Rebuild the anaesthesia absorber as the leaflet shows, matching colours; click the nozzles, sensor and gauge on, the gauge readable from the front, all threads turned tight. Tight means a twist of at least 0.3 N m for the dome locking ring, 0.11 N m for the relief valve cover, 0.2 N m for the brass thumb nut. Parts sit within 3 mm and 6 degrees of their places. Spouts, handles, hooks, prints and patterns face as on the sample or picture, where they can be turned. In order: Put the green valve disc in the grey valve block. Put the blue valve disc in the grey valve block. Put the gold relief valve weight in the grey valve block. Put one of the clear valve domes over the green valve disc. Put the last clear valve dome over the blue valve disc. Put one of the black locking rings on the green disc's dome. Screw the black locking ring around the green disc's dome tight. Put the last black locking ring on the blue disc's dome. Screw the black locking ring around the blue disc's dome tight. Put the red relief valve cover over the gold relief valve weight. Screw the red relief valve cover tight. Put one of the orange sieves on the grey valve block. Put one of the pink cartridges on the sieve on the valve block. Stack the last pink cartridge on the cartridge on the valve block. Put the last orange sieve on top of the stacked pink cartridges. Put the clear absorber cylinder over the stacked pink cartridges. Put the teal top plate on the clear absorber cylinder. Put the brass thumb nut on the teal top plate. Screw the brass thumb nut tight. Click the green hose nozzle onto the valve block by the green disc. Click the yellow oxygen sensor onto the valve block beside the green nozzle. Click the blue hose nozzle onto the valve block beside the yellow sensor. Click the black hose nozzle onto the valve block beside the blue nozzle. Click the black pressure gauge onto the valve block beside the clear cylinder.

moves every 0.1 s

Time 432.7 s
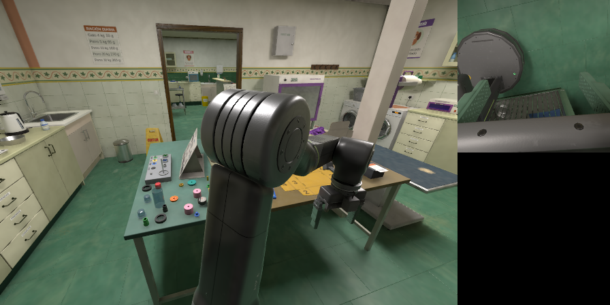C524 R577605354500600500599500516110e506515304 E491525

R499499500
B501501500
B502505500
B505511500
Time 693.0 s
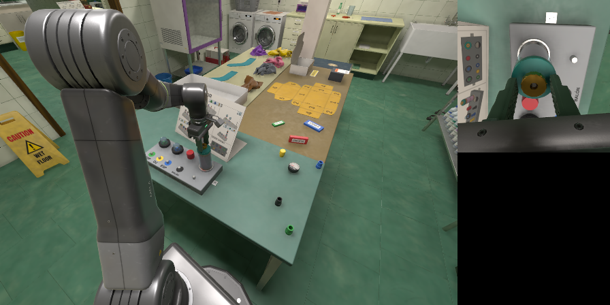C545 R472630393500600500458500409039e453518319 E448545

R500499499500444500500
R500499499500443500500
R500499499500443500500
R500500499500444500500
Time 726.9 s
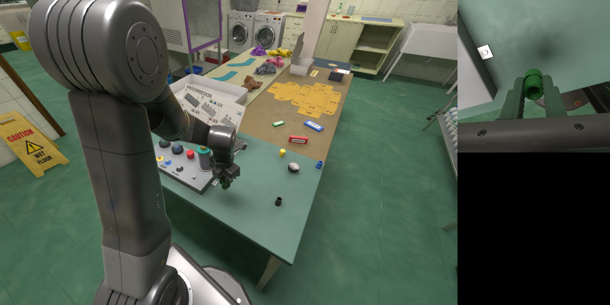C545 R494647357500600499572499431021e462514310 E448545

R453491529501489501500
R452494528500490501500
R452496529500490501500
R452498528500490501500
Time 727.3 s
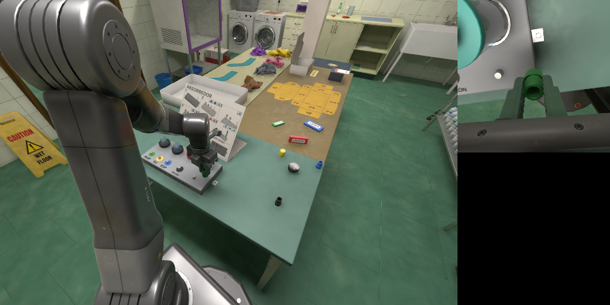C545 R471643371500600500583499444021e453515312 E448545

R452500528500489500500
R452500528501489500500
R452500528501490501500
R453500528500490501500
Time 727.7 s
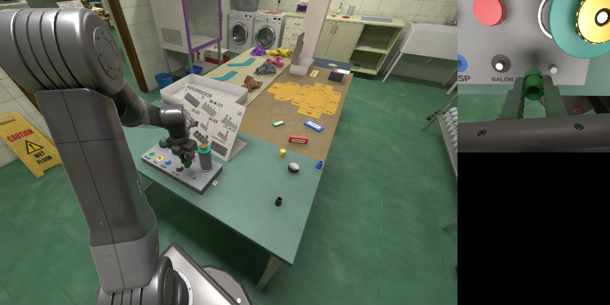C545 R451643383501600500591500458021e444518319 E448545

R453502529500490500500
R453504528500490500500
R452505527501490501500
R453505527501490501500
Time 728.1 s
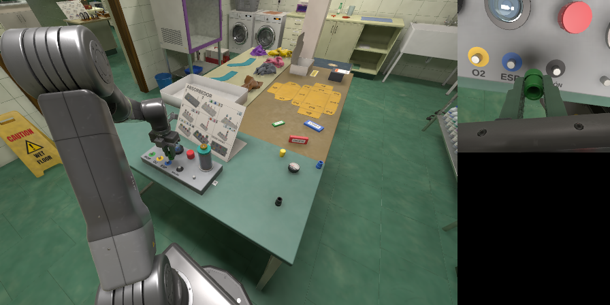C545 R431645396501600500596499472021e434525327 E448545

R453505527500490501500
R454506527500490500500
R456506526501490500500
R460507523501491501500
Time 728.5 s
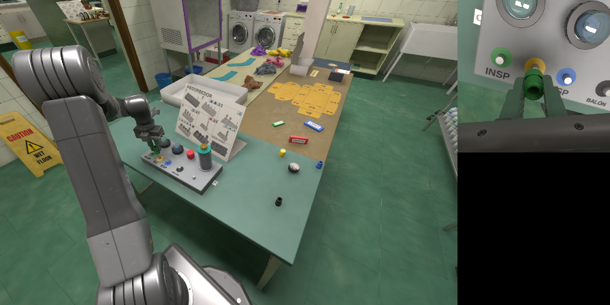C545 R411648408501600500599499487021e424534335 E448545

R470508516500493501500
R481509510500495500500
R491505504
hold
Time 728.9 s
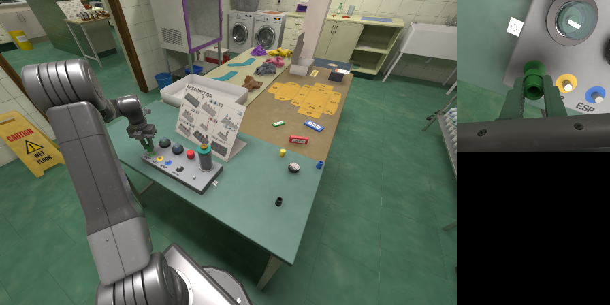C545 R402652413501600499600499495021e419540339 E448545

hold
R501499499
hold
hold
R501499498
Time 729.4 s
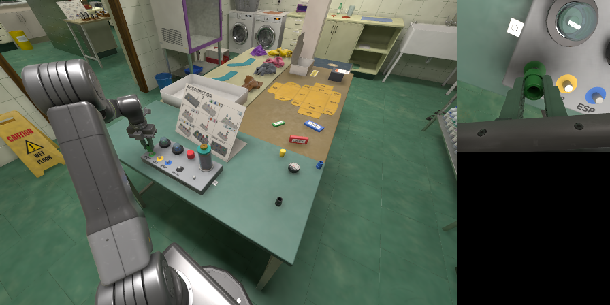C545 R402651413500600500600500494021e419540339 E448545

R502499497
hold
hold
hold
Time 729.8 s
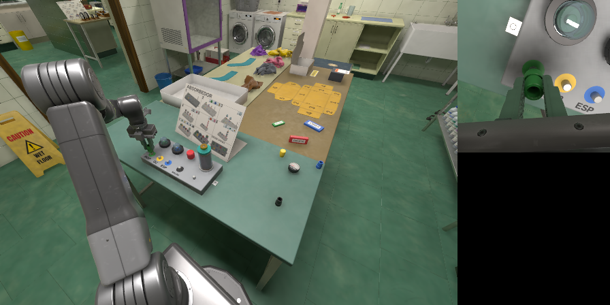C545 R402651413500600500600500494021e419539339 E448545

R500502499
R500505499
R500507499
R500505499
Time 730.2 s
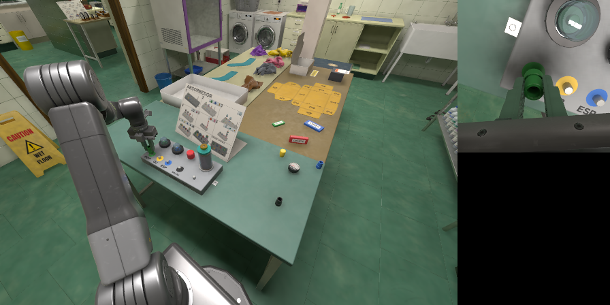C545 R402654413500600500600500494021e419541340 E448545

R500502499
hold
hold
R500503499
R500507499
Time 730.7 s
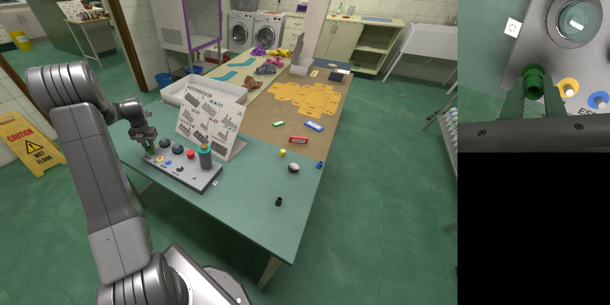C545 R402655413500600500600500494021e418541340 E448545

R500509498
R500509499
R500511499
R500512499
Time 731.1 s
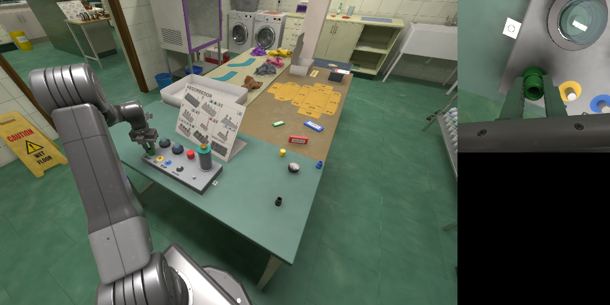C544 R402657414500600500600500494021e417543342 E448545

R500510498
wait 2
R500504499
R500499499
R500498499500500500500
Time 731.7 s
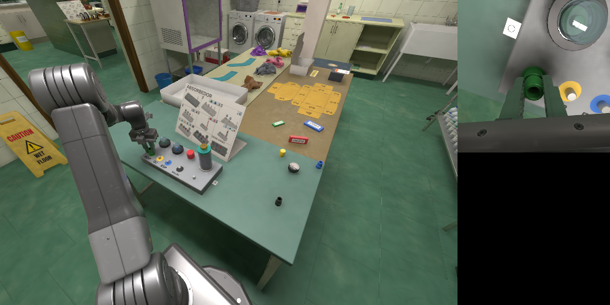C545 R402657413500600500600500494021e418542341 E448545

hold
hold
R500498498500500500515
hold
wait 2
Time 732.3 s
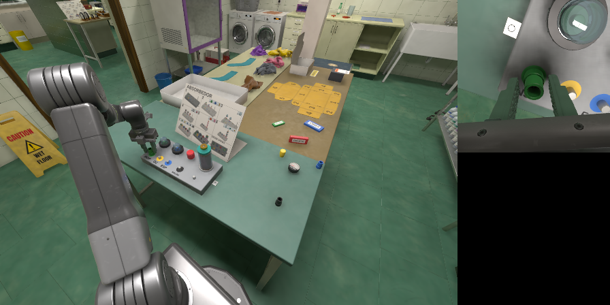C545 R402657413500600500600500494036e418542341 E448545

hold
R501499499
R501495499
R500486499
R504476499500500500509
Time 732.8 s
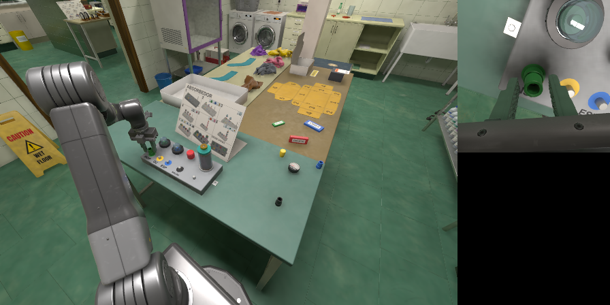C545 R402655413500600500600500494036e418541340 E448545

R510466499
R523466500
R539475500
R550484501500499500500
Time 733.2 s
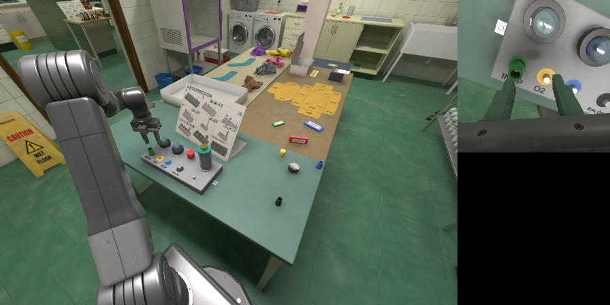C545 R412642413500600500600500494045e425534336 E448545

R553488501
R553490501
R554491501
R554492501
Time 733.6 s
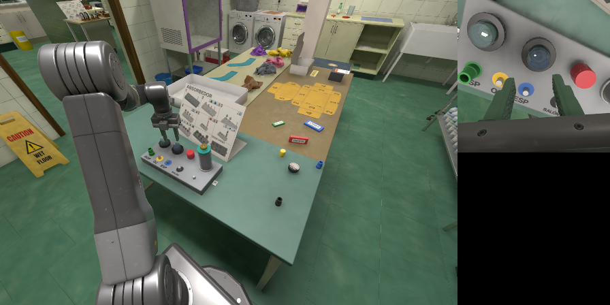C545 R435638414500600500600500495045e436531335 E448545

R553491501500499500500
R553491500
R554491500
R554491501
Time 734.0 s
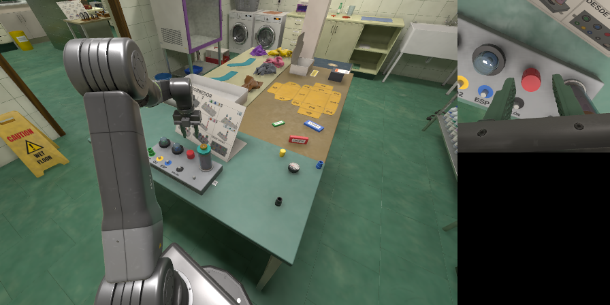C545 R458634415499600500600501496045e447529335 E448545

R553491501
R553491501500499499500
R553491501
R553491501
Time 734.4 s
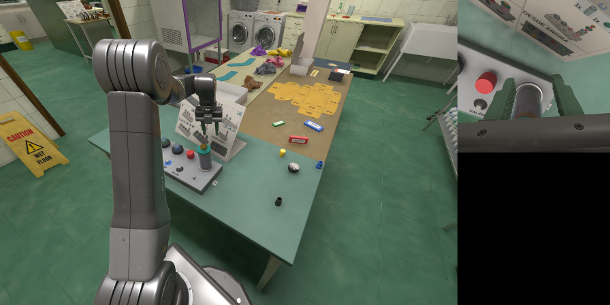C545 R480631416500600499600500497045e458530336 E448545

R553491501
R553491501
R553492501501499500500
R554493501
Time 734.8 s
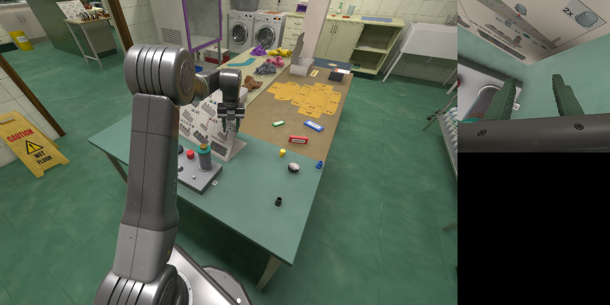C545 R503628417500600500600500498045e468533338 E448545

R554494501
R553497501
R553499501500499499500
R552506501
